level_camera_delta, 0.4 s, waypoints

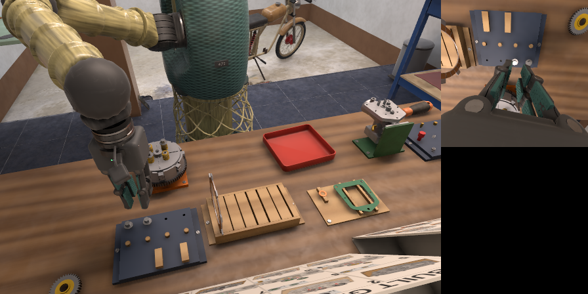R -181 420 358, 1 100 0, -100 1 2, 20. Base. Camera 529, -3 65 76, 100 4 0

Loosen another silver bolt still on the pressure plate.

R499483523501589500508 B500500500
